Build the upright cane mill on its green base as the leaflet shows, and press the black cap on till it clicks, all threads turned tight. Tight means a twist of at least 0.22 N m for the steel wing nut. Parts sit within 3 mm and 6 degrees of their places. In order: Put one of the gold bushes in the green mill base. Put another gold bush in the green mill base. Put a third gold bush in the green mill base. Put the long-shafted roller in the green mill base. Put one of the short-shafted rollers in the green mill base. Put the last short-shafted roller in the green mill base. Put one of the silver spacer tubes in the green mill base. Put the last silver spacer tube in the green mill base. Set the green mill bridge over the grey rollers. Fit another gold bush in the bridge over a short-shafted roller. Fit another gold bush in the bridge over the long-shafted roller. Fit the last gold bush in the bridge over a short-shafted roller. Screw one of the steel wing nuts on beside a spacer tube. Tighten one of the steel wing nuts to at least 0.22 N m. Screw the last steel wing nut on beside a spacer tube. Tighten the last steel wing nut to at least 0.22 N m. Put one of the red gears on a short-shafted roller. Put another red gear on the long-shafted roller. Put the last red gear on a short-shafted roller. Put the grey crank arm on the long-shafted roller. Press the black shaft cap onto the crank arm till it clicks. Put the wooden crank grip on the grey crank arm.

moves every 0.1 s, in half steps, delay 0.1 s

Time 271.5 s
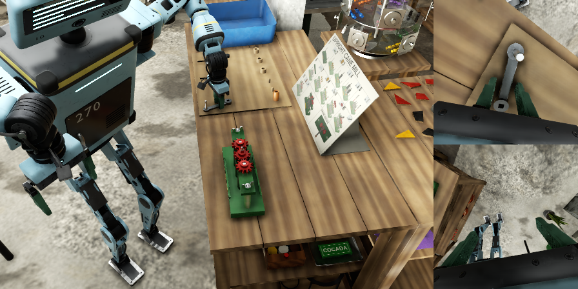C545 R410657374501600500437500422110e333595381 L490750558500600501458499591036e463649613

L500500500
hold
L500500500500500500464
hold
hold
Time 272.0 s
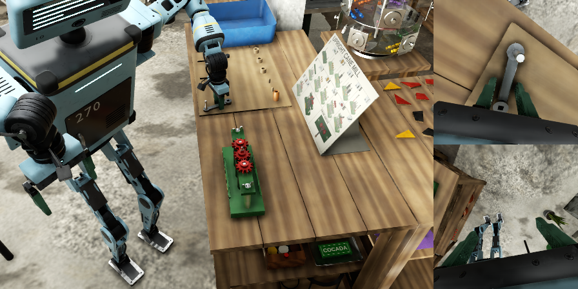C545 R410657374501600500437500422110e333595381 L490750558500600501458499591022e463649613

hold
hold
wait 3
L504474494
L508448483500502500500
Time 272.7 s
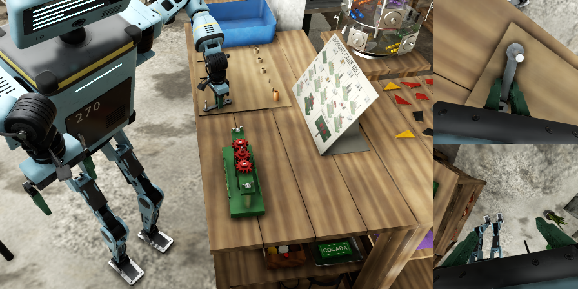C545 R410657374501600500437500422110e333595381 L491749558500600501458499591017e462648613

L518438458500504500500
L529440434500506500500
L535444420500508500500
L537446414498508501500
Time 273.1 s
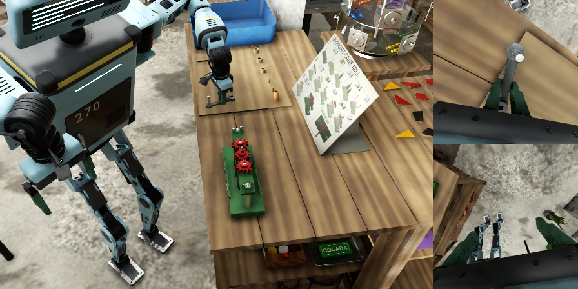C545 R410657374501600500437500422110e332595381 L496736546500600501462499593017e468650610

L537448412498506501500
L533448414500508500500
L530448413500508500500
L528446412500508500500
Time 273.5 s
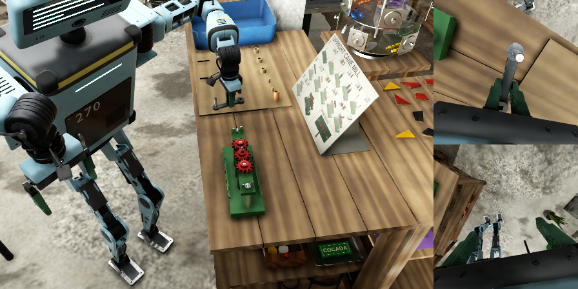C545 R410657374501600500437500422110e333595381 L503725527500600501467499595017e482654600

L523446412500508500500
L519446412500508500500e560500426
L515450409500510500500
L512452406500510500500
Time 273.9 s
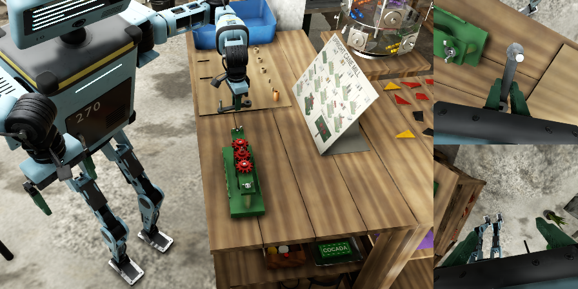C545 R410657374501600500437500422110e333596381 L508714508500600501474499596017e495654584

L505460403500510500500
L501466398500510500500
L495472399500510500500
L490476399497510499500
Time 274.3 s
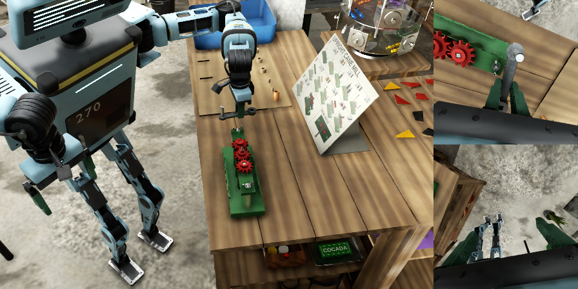C545 R410657374501600500437500422110e333596381 L508706487500600502481498598017e505654563

L481478398497512499500e522488404
L475480399500512500500
L466490403500512500500
L461502410500510500500
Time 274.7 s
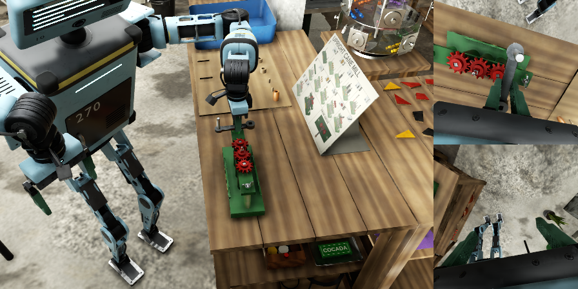C545 R410657374501600500437500422110e333596381 L503703465500600501489499599017e508652542

L464506426500508500500
L474508448498506501500
L486506474498504501500
hold
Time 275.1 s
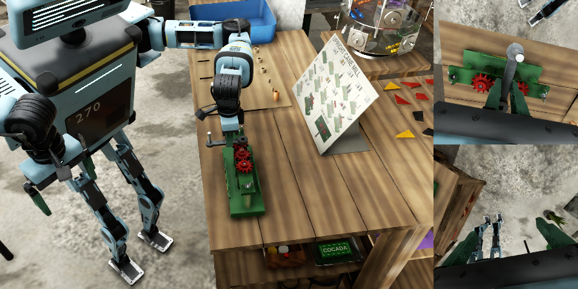C545 R410657374501600500437500422110e333596381 L497704454500600501494499600017e508653530

hold
hold
L500512500499500498500
L501526502
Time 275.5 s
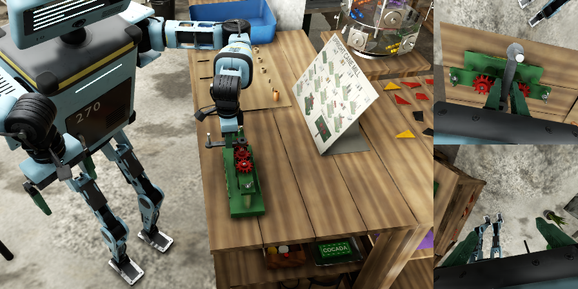C545 R410657374501600500437500422110e332596381 L497705454501600501494499600017e508653530

L501528502
L500520500
L500518500
L500520500
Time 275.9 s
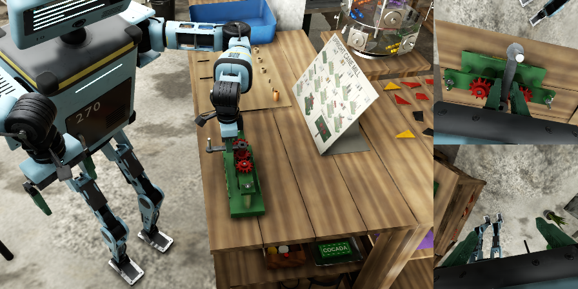C545 R410657374501600500437500422110e332596381 L497711454501600501494499600017e508656530

L500520500
L500518500
L500510500
hold
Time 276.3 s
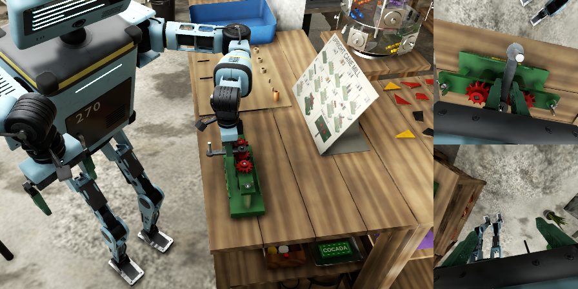C545 R410657374501600500437500422110e332596381 L497714454501600501494500600017e508658530

hold
L500502500500500500518
hold
hold
hold
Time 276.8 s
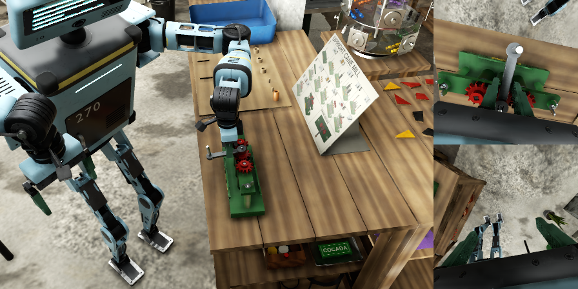C545 R410657374501600500437500422110e332596381 L497715454501600501494500600035e508658530

hold
hold
L500484500
L500456500e502472499
L505444520500496500500
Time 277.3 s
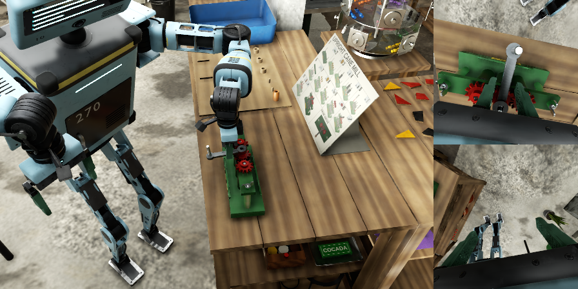C545 R410657374501600500437500422110e332596381 L497712454501600501494499600035e508656530

L512452554500488500500
L518472586500480500500
L521494603500478500500
L521512607500476500500
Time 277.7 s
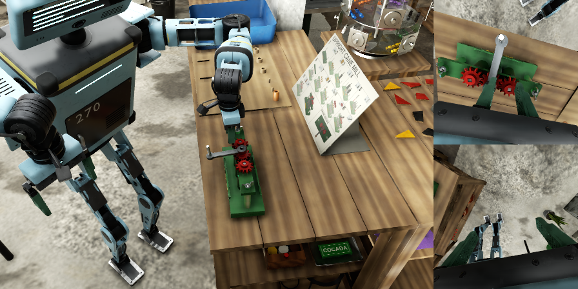C545 R410657374501600500437501422110e332596381 L500704467501600500484500599035e508653546

L521518607500476500500
L519518608501476502500
L519520608501476502500
L517520609500476500500
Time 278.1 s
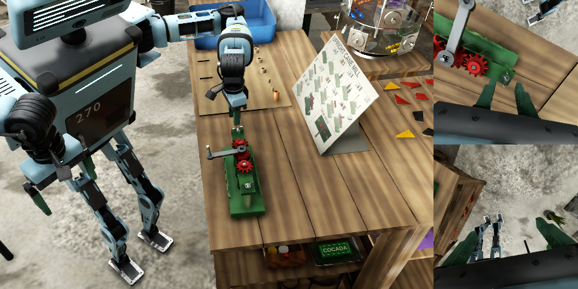C545 R410657374501600500437501422110e332596381 L505707490501600500467500594035e502655570

L514520610502476499500
L511522609502474499500
L510524608500474500500
L510522608500476500500
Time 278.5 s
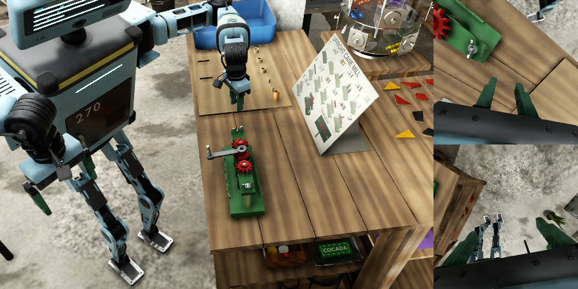C545 R410657374501600500437501422110e332596381 L507712513501600501450500586035e490654591

L511522609500476500500
L511524609500476500500
L509522609500476500500
L507522609500476500500e421492554
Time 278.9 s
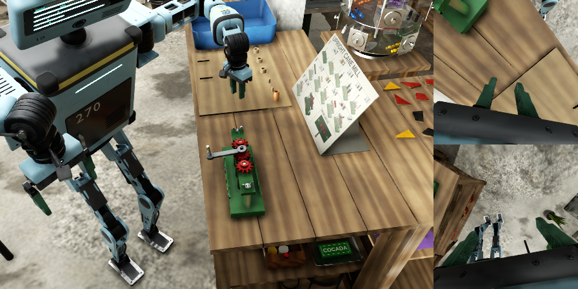C545 R410657374501600500437501422110e332596381 L509717537501600500435501576035e473651607

L507524609500476500500e423496547
L505524610500476500500
L502524609501476502500
L500522608500476500500
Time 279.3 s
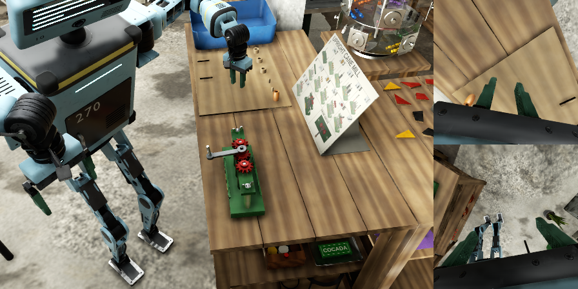C545 R410657374501600500437501422110e332596381 L511722560501600500423500563035e457649616

L497522607502476499500e438492522
L496522610502476499500e442496518
L498522609500476500500e449498515
L496522610500474500500e459498510
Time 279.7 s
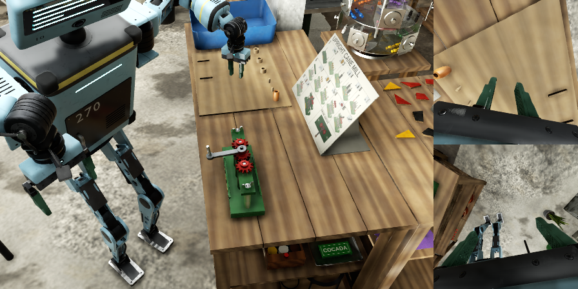C545 R410657374501600500437501422110e332595381 L510727583500600500412500548035e445648620

L495524608500476500500e464498508
L493524609500476500500e469502505
L491522610500476500500e473504504
L487522610502476499500e478506504
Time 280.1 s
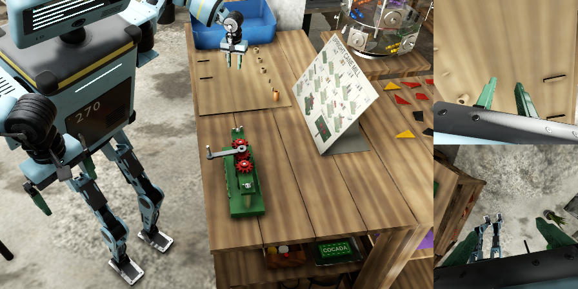C545 R410657374501600500437500422110e332596381 L509732607500600500405500531035e438648621

L486524608502476499500e484510503
L486522608500476500500e490514502
L486522608500476500500e498518501
L484522609500476500500e502520499
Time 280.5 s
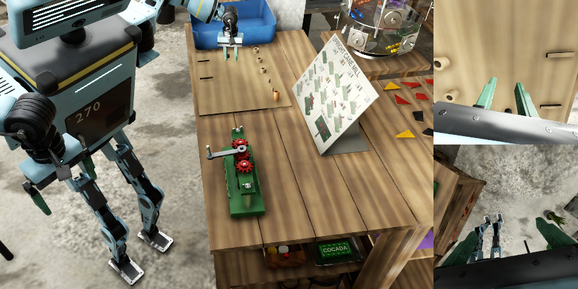C545 R410657374501600500437501422110e332595381 L506737630500600500401500514035e436651622

L484524607500476500500e510526498
L487522594502478499500
L489518576503482501500
L493510547501490502500
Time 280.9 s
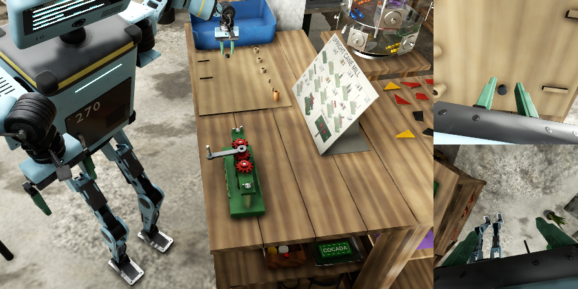C545 R410657374501600500437500422110e332595381 L503742652500600500400500497035e439656621

L497504521500496500500
hold
hold
hold
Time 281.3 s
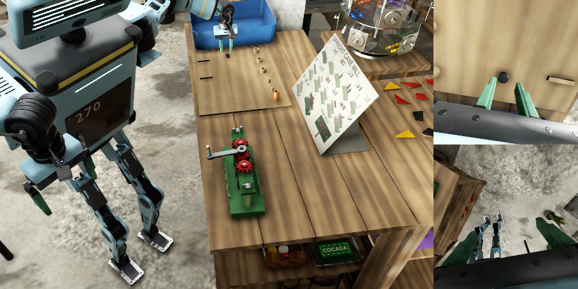C545 R410657374501600500437500422110e332595381 L502743656500600500400500494035e440657621

L505516497502500499500
L512532497
L510536498
L504530498
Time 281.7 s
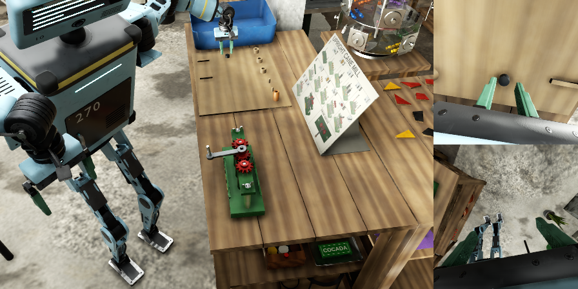C545 R409657374501600500437500422110e332595381 L503747655500600500400500494035e443660620

L500518500
hold
L500500500
hold
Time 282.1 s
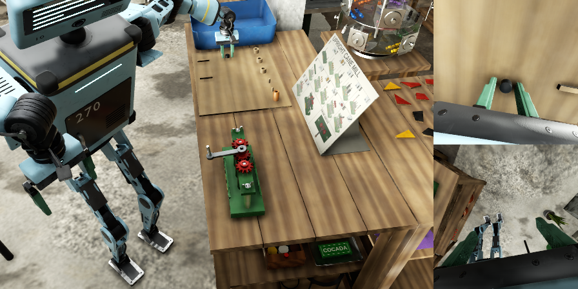C545 R410657374501600500437500422110e332595381 L504750655500600500400500494035e444661620

L500500500500500500464
hold
hold
hold
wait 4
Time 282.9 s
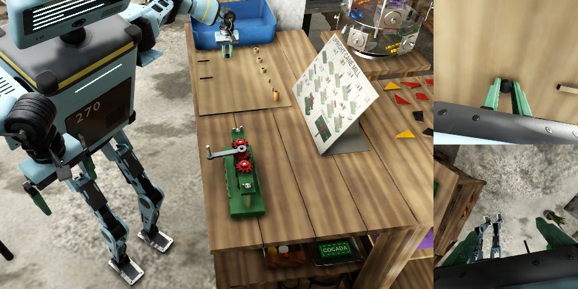C545 R410657374501600500437500422110e332595381 L504750655500600500400500494021e444661620

hold
hold
L500474491500502500500
L501450478500504500500e473470508
L503448446500512500500e467464509
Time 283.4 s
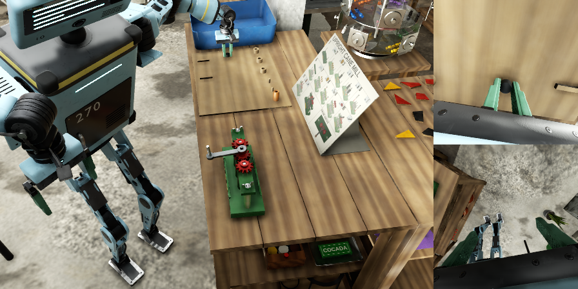C545 R410657374501600500437500422110e333595381 L504745653500600501400500495021e441658621

L507462415500520500500e470464507
L510472398501522502500e478468504
L510478394500524500500
L508478395498524501500
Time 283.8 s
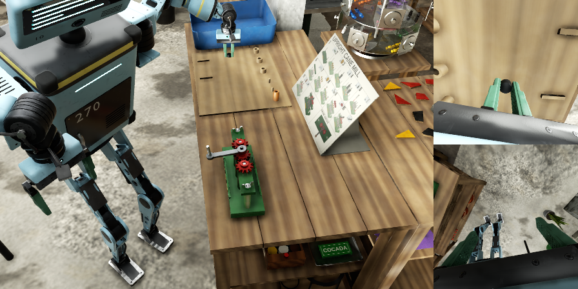C545 R410657374501600500437500422110e333595381 L506738633500600502401500511021e436651622

L508476395498524501500
L508478393498524501500e508488498
L508478393500524500500e510494498
L508478395500522500500e518496496
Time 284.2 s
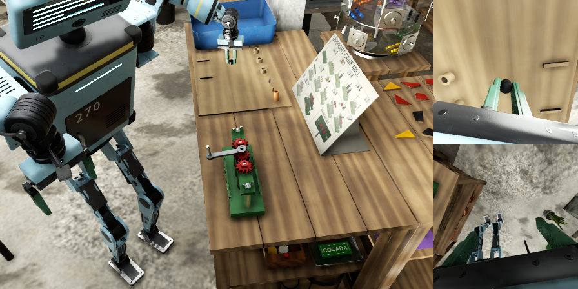C545 R410657374501600500437500422110e333596381 L507733610501600501404500529021e437647621

L508478395498522501500e524496495
L506478394498524501500e531498495
L505478392500524500500e539502493
L504476395500524500500e544504491
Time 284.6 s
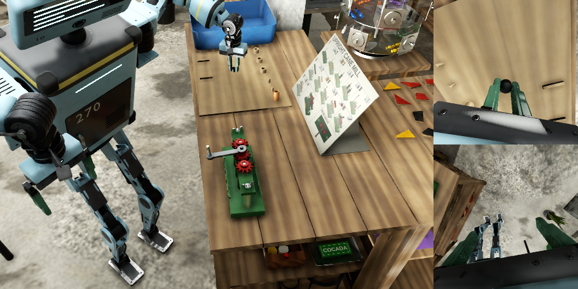C545 R410657374501600500437500422110e332595381 L508728588501600501411500545021e443647620

L504476395500524500500e552506485
L504478395499524503500e558510482
L503478393499524503500
L506476394500524500500
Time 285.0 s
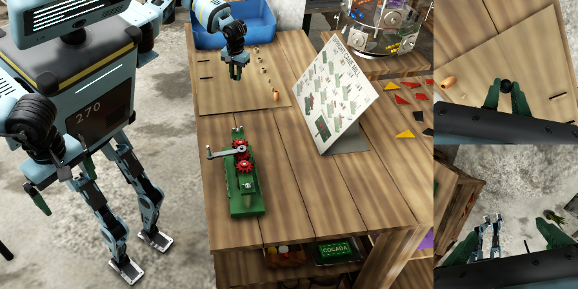C545 R410657374501600500437500422110e332596381 L509723565500600501420500560021e455648616

L502478395500524500500
L501476394498524501500
L501476394498522501500
L501476394500522500500
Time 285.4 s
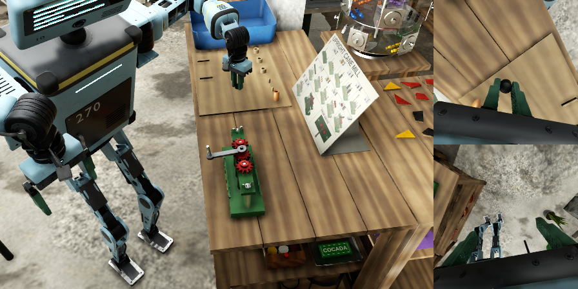C545 R410657374501600500437500422110e333596381 L510718542500600501432500573021e471651608

L501474394500524500500
L499474394500524500500
L499474394500524500500
L499476394500524500500e569504417
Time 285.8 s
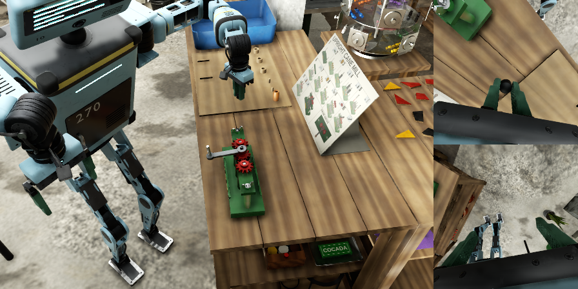C545 R410657374501600500437500422110e333596381 L510713520500600501446499584021e488654593

L499478394498524501500e563498413
L499478394498524501500
L498480395500524500500
L497478393499524498500
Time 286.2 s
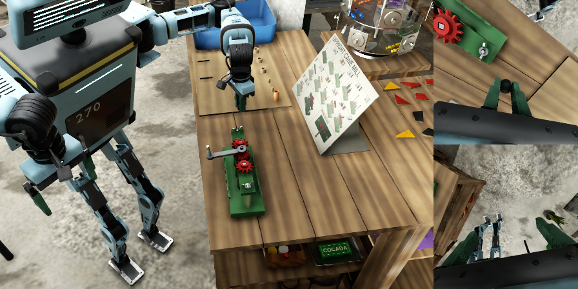C545 R410657374501600500437500422110e332596381 L510708497500600501462499592021e501654573

L497482393500524500500
L497484393500524500500
L496484392500524500500
L496490392499524498500
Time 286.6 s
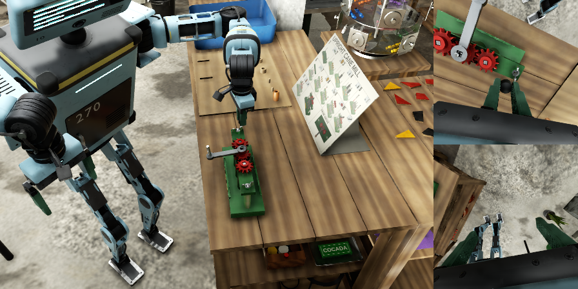C545 R410657374501600500437500422110e333596381 L509704474500600502479499598021e508654551

L496496396497522499500e506492398
L496502416497518499500
L497504437499514498500
L498506468500508500500
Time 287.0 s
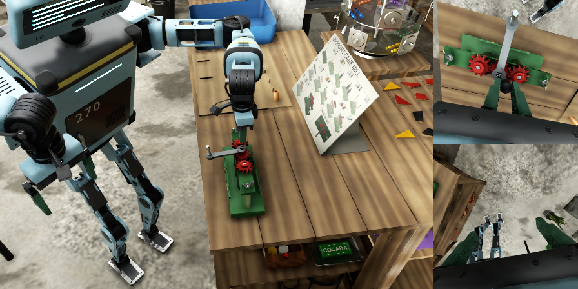C545 R410657374501600500437500422110e333595381 L508704455501600501493499600021e508653532

hold
hold
hold
L500516500
